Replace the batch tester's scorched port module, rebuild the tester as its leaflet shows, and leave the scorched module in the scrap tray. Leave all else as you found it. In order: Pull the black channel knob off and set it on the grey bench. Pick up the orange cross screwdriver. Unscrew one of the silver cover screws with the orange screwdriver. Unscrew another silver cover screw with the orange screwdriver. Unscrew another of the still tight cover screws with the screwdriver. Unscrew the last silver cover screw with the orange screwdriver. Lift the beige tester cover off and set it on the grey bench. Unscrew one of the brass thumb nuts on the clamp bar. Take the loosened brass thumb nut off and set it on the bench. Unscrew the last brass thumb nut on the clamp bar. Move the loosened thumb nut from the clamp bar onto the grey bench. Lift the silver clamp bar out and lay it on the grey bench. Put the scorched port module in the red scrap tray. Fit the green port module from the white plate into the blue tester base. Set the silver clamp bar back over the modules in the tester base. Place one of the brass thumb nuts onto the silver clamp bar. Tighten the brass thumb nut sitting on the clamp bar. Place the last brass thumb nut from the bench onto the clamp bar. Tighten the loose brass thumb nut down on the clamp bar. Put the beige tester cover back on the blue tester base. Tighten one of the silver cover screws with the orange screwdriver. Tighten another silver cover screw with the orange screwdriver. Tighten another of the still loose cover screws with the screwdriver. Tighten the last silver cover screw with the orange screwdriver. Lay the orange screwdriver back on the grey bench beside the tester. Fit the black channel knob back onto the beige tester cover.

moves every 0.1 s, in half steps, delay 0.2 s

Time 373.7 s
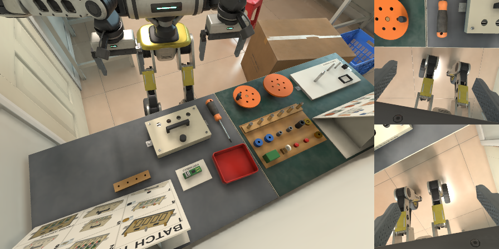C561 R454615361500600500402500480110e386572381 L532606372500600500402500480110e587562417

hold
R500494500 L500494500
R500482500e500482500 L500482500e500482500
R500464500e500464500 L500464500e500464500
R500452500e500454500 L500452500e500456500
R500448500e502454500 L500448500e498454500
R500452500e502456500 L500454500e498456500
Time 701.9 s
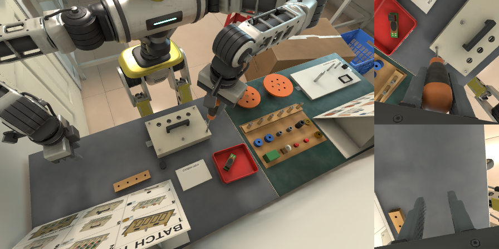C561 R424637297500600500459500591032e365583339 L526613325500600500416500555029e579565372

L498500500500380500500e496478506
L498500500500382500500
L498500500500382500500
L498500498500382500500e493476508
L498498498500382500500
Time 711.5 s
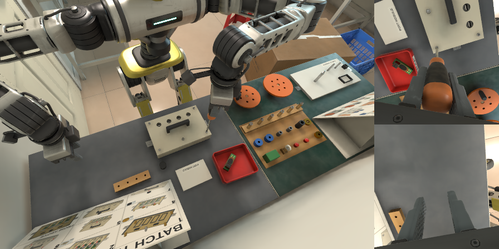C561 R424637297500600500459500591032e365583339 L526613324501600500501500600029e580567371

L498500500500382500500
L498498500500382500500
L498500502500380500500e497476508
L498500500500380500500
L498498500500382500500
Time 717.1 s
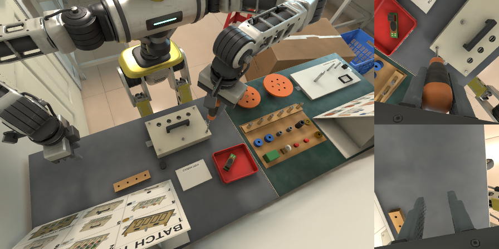C561 R424637297500600500459500591032e365583339 L526613325500600500416500555029e579562373

L498500500500382500500
L498500500500382500500e494476506
L498498500500380500500
L498498500498380500500
L498500498498382500500e489474507
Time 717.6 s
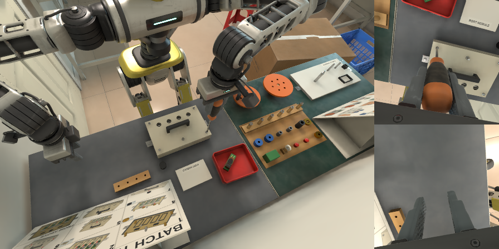C561 R424637297500600500459500591032e365583339 L526613325500600501414500448029e578557374

L500502498500390500500
L500506498500430500500
L500512500500484500500
L500508502500546500500
L502506500500594500500e506518494
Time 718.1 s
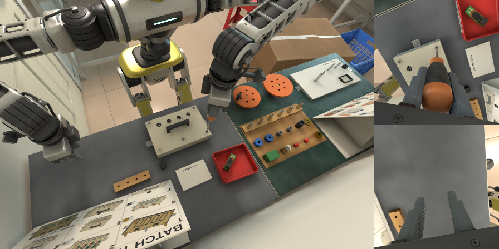C561 R424637297500600500459500591032e365583339 L525614324499600500483500401029e575551376

L502506500500616500500
L502506500500620500500
L502506500500620500500e510526495
L504506500500622500500
L502506500500622500500
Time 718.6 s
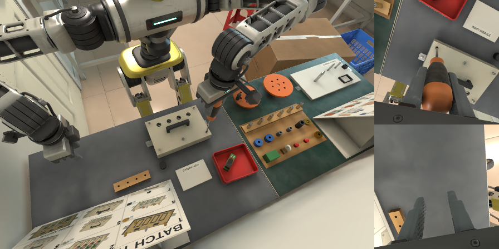C561 R424637297500600500459500591032e365583339 L525614325500600501412500452029e577556374

L502506500500620500500e506522496
L502506498500620500500
L502506498500622500500
L502506498500622502500e504520496
L502506498500622502500
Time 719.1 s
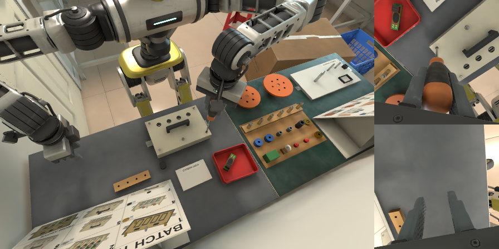C561 R424637298500600500459500591032e365583339 L526614325501600501418500558029e579562373

L500506498500620500500
L500506498500620500500e502516496
L500506498500622500500
L500506498500622502500
L500506498500620502500e502520496
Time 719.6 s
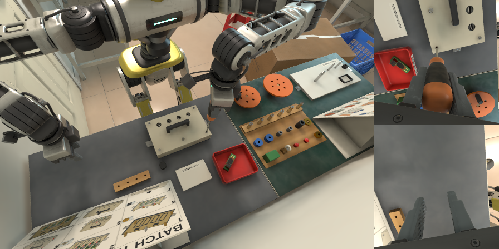C561 R424637297500600500459500591032e365583339 L526614324501600500516500599029e579566372

L498506498500620500500
L498506500500622500500
L498506500500622500500e502516498
L498506500500622500500
L498504500500612500500
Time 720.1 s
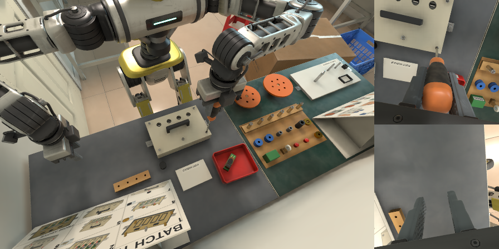C561 R424637297500600500459500591032e365583339 L526615324500600499596500528029e580571371

L500498500502572500500e498502498
L500492500
L500492500500506500500
L500494500
L500498500500500500500
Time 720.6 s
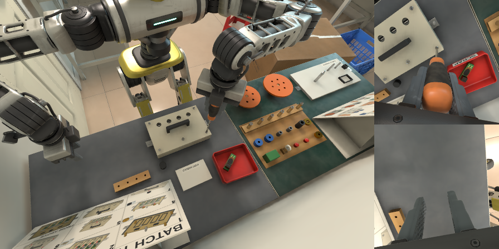C561 R424637297500600500459500591032e365583339 L526614324500600500593500464029e580572370

hold
L500500500500492500500
L502500500500450500500
L502500500500406500500
L502500500500386500500e500484504
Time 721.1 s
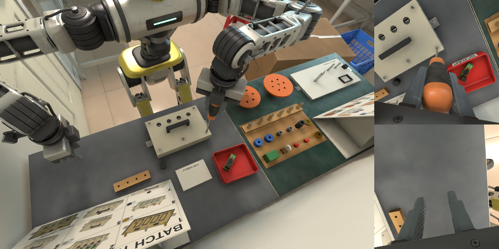C561 R424637297500600500459500591032e365583339 L526613324500600499596500471029e579572370

L502500500500382500500
L502498500500380500500
L502500502500380500500e500484504
L500500502500382500500
L500498502500382500500
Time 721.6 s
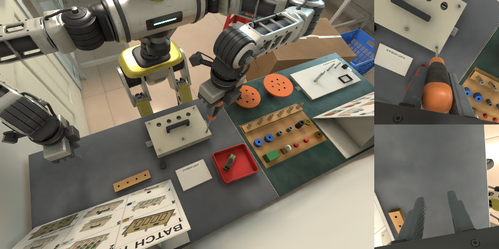C561 R424637297500600500459500591032e365584339 L526613324500600500571500570029e580569371

L500500502500382500500e498482504
L500500502500380500500
L498498502500380500500
L500500502500382500500e496482504
L498500500500382500500
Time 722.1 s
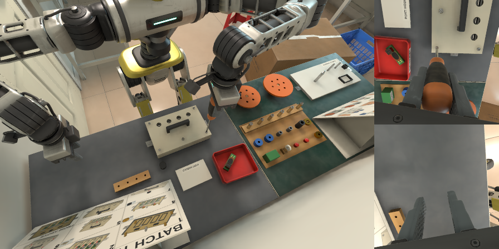C561 R424637297500600500459500591032e365583339 L526613325500600500468500595029e580565372

L498500502500380500500e496478506
L498498500500380500500
L498498500500382500500e494476506
L498500500500382500500
L498500500500382500500
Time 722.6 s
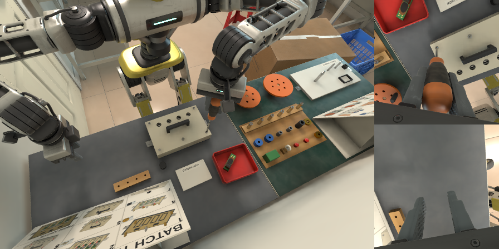C561 R424637297500600500459500591032e365583339 L526613325500600501401500513029e578559374

L498500500500382500500e491474507
L500498498500380500500
L500498498500380500500
L500502498498390500500e489474507
L500506500498430500500
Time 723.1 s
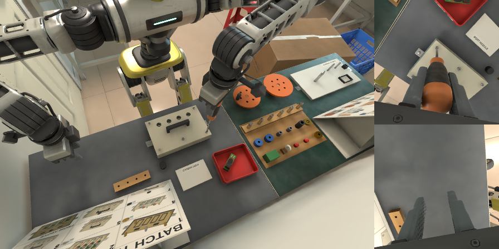C561 R424637297500600500459500591032e365583339 L525613324500600501445500416029e576553375

L500510502500482500500
L500510502502542500500
L500512502502586500500
L502512502502606502500e513528493
L502512502502610502500e510526495
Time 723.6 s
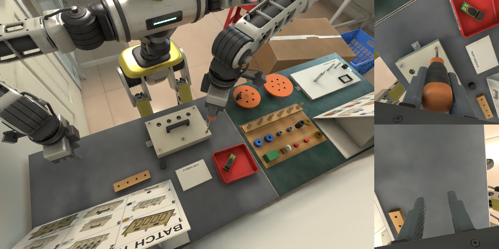C561 R424637298500600500459500591032e365583339 L525614324500600500463500407029e575550376

L502512502502612500500e509528493
L502512502502612500500e509528493
L504512500502612500500e509528493
L504512500502610500500e509530493
L504512500500610500500e506524494
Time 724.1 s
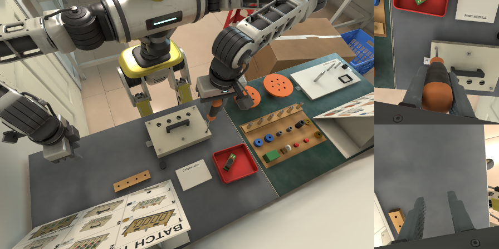C561 R424637298500600500459500591032e365583339 L525614325500600500402500483029e578556374

L504512500500612500500
L502512500500612498500
L502512498500610498500
L502512498500610500500e502520494
L504512496500612500500e502516496
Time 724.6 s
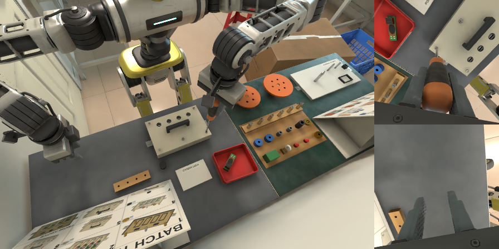C561 R424637298500600500459500591032e365583339 L526614325500600500433500575029e579562373

L502512498500612500500e502516496
L502512498500610500500
L500508498500610500500
L500506498500610500500
L500506498500612500500e500514496
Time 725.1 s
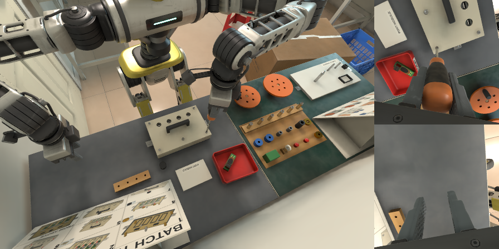C561 R424637297500600500459500591032e365583339 L526614324501600500528500596029e580566372

L498506498500604500500
L500508500500566500500
hold
hold
hold
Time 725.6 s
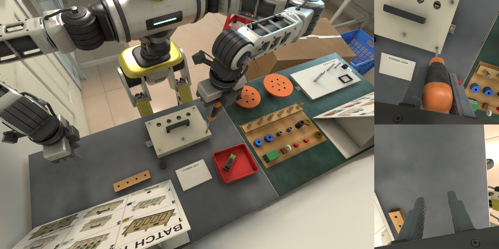C561 R424637297500600500459500591032e365583339 L526614324500600499588500547029e580569371

L500498500
L500492500500494500500
L500492500500452500500
L502496500500406500500e498486502
L502498500500386500500
L502498502500382500500e500482506
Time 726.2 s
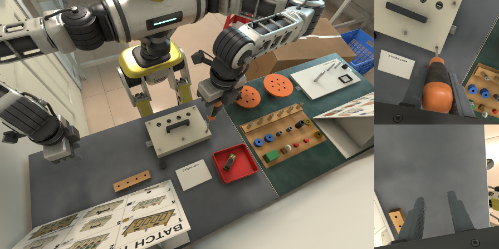C561 R424637297500600500459500591032e365583339 L526614324500600499581500559029e580569371

L500500502500382500500
L500500502500382500500e498478506
L500500502500382500500
L500500502500390500500
L498506502500432500500
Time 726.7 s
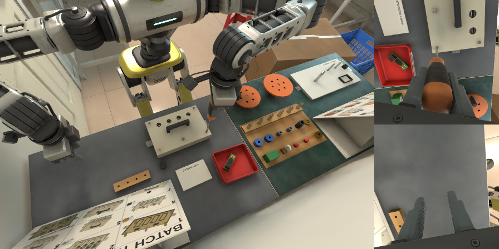C561 R424637297500600500459500591032e365583339 L526614324501600500484500599029e579564372

L500512500500484500500
L500510498500546500500
L502508498500594500500e502514496
L500506498500614500500e502516496
L500506498500618500500
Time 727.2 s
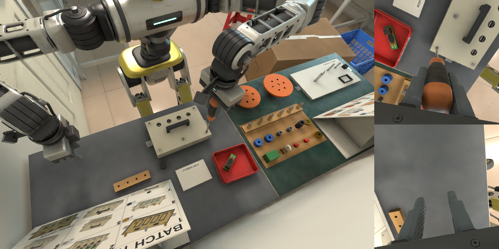C561 R424637298500600500459500591032e365583339 L526614325501600500449500586029e579563373

L500506498500620500500e502518496
L500506498500622500500
L500506498500622500500
L500506498500614500500e500514496
L500506498500572500500
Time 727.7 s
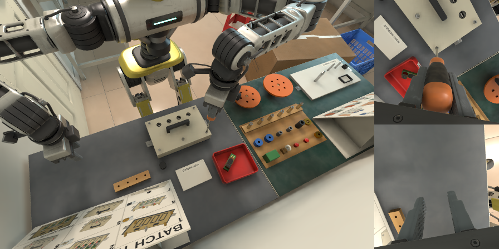C561 R424637298500600500459500591032e365583339 L526615324501600500552500585029e580567372

L500506500500528500500
L500506500500510500500
hold
hold
L500494500
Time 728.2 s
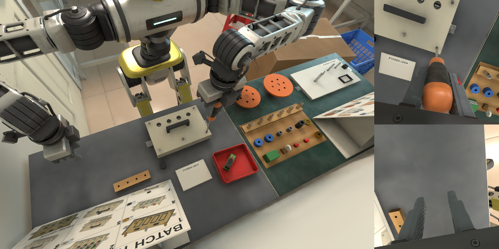C561 R424637297500600500459500591032e365583339 L526615324500600499588500548029e580569371

L500484502500498500500
L493480514500472500500
L488480529500438500500
L485494537500410500500e505478512
L483496541500396500500e505474514
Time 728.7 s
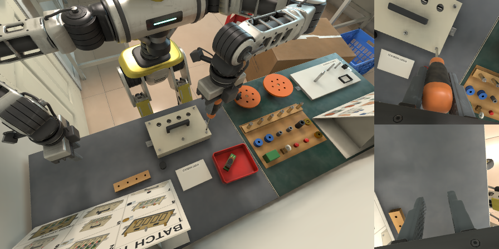C561 R424637297500600500459500591032e365583339 L525612326500600499580500560029e580568371

L481494545502392500500e503474514
L481494545502390500500e501472514
L483496545500390500500e501470516
L483496545500390500500e501470516
L481494545500390500500e501466518
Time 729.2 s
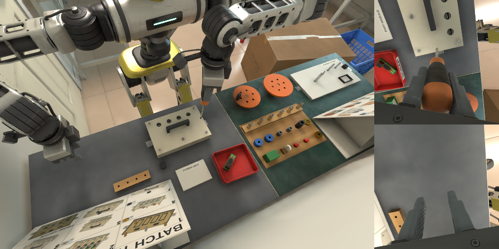C561 R424637297500600500459500591032e365584339 L520611337501600500494500600029e581561375

L481494543502392500500e495462518
L483496539502402500500e495464518
L488496531500418500500
L493496518500452500500
hold
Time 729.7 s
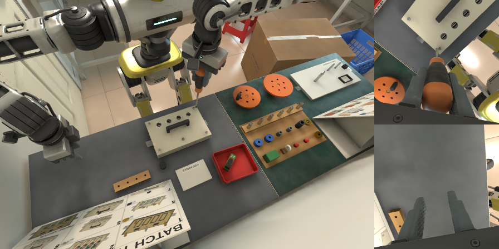C561 R424637297500600500459500591032e365583339 L516610349501600501415500552029e580552380

L500500500500498502500
hold
L500500500
L498500500500504500500
L498504500500524500500
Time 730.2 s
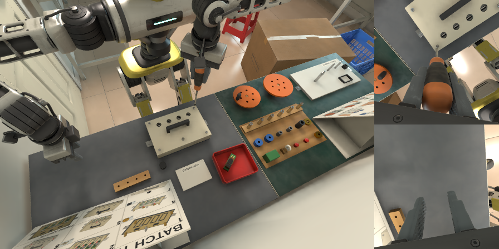C561 R424637297500600500459500591032e365583339 L515609350500600501408500540029e580550381

L498506500500546500500
L498508500500558498500
L498508500500556498500
L500512498500534500500
L500516500e502506498
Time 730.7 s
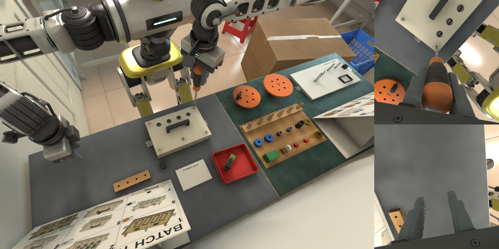C561 R424637297500600500459500591032e365583339 L515611350501600501427500569029e580553379

L500516500
L500512500500508500500
L500506498500546500500
L500506498500588500500e507522492
L500506498500608500500
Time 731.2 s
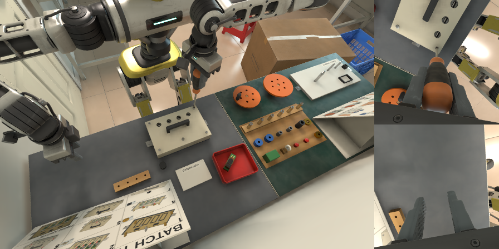C561 R424637297500600500459500591032e365583339 L515614350501600500440500580029e581555378

L500506498500612502500
L500506498500612502500
L500506498500612502500e503528492
L498506498500612500500
L498506498500612500500
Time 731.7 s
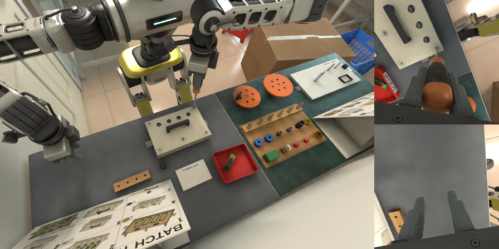C561 R424637297500600500459500591032e365583339 L515614350501600500535500594029e582563375

L500506498500612502500e502526494
L500506500500612502500
L498506500500614500500
L498506500500614500500
L500506500502612500500e498522494
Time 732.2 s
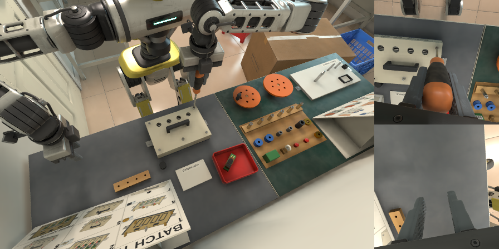C561 R424637297500600500459500591032e365583339 L514614350500600499599500517029e582569373

L500504500500604500500
L500498500500566500500
L500492500500516500500
L500492500500454500500
L500494500500406500500
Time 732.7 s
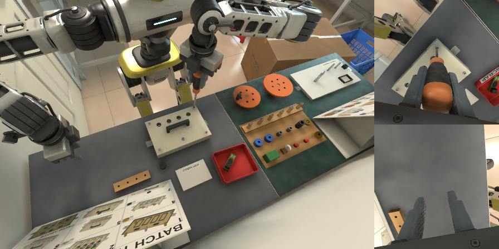C561 R424637297500600500459500591032e365583339 L514614350500600499580500440029e581574372

L502498498500386500500e503472510
L504500498500382500500
L502500500500382500500
L500500502500382500500e501472510
L500498502500382500500
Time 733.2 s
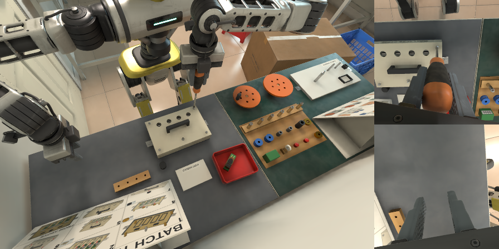C561 R424637297500600500459500591032e365584339 L515613349500600499596500526029e582569373

L502498502500380500500
L502500500500380500500e499470512
L500500502500382500500
L500498502500382500500
L500500502500382500500e495468512
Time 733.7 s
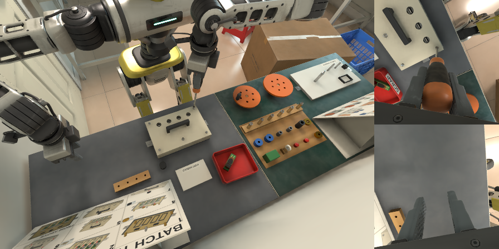C561 R424637297500600500459500591032e365583339 L515613350501600500518500598029e582561376

L500500500500380500500
L498500502500380500500
L498500502500382500500e491468513
L498498500500382500500
L498498500500382500500e487462517
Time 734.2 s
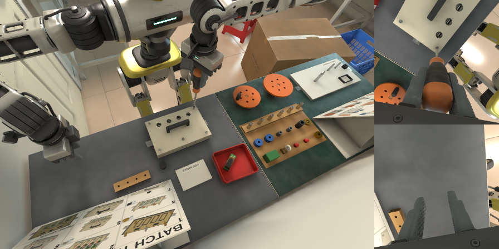C561 R424637297500600500459500591032e365583339 L515613350500600501420500559029e580553379

L498500500500382500500
L498500500500380500500
L500498500500380500500e483462517
L500498500500382500500
L498500500498390500500
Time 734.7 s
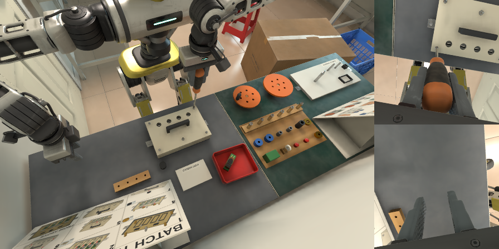C561 R424637297500600500459500591032e365583339 L514613350500600501411500454029e577544383

L500508498498432500500
L500512500500484500500
L500510500500546500500e507514492
L500508500500594500500e515528487
L502506500500616500500e521538483
